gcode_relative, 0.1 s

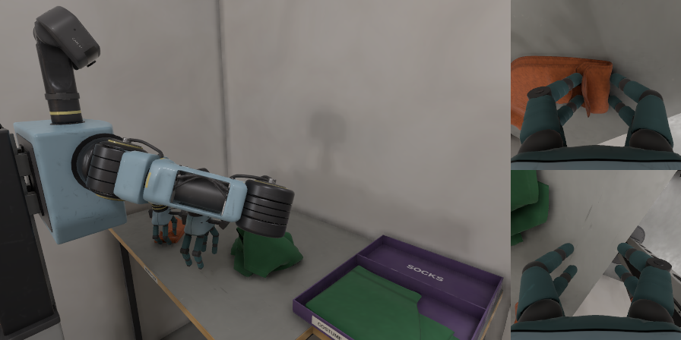R 289 -139 116, 0 0 -100, -91 -42 0, 59, tips 19 -38 131, 19 37 131, -19 37 131, -19 -37 131. L 350 204 21, 14 11 -98, -76 -63 -18, 37, tips 19 27 131, 19 -26 130, -19 -26 130, -19 26 130. Base. Camera -105 -785 574, 66 70 -27, 72 -69 -3

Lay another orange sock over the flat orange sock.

T1 G91 G1 X0.0 Y0.0 Z0.0 A0.0 B0.0 C0.0 S59.2
T2 G91 G1 X0.6 Y0.4 Z0.8 A-0.3 B0.7 C0.0 S13.4
T2 M100 (thumb) 0.0 -6.5 -1.5
T2 M100 (index) 0.0 10.2 -3.2
T2 M100 (middle) 0.0 10.2 -3.2
T2 M100 (ring) 0.0 -10.2 -3.2
